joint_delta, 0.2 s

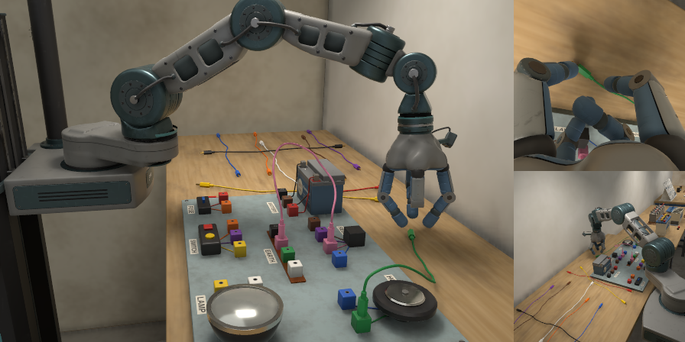R joints 39 -19 51 63 14 60 81, 666 -329 902, 5 -14 -99, -40 -91 11, 9, tips 0 -51 158, 22 0 158, 0 -23 109, -22 0 157. Torso joints 593. Base. Camera 250 -1026 1247, 16 93 -32, 99 -17 1

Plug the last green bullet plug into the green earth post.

R502500514511489474511501t500500500i500500500m500500501r500500500 B500500500
